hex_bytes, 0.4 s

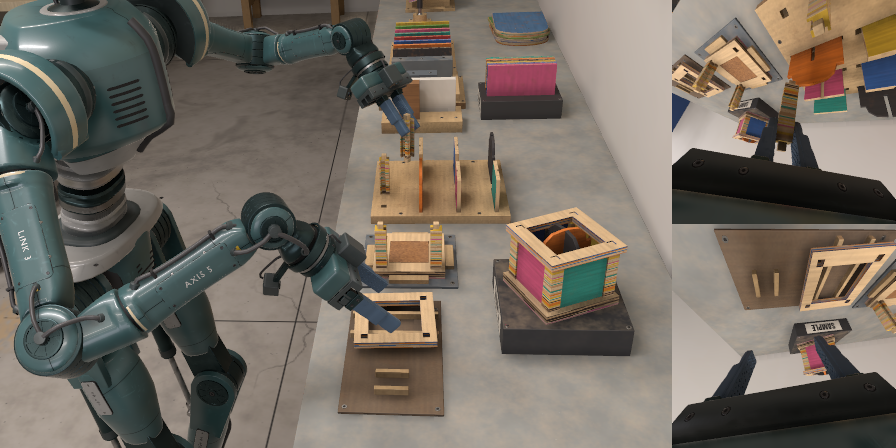R 26 628 838, 68 73 9, -13 0 99, 82. L 101 584 1334, 48 73 -50, 72 0 70, 19. Base. Camera 758, -3 51 86, 100 6 0

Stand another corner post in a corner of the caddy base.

8008008008008008004136EA6FD9D5A567ECA7DFF3800800800
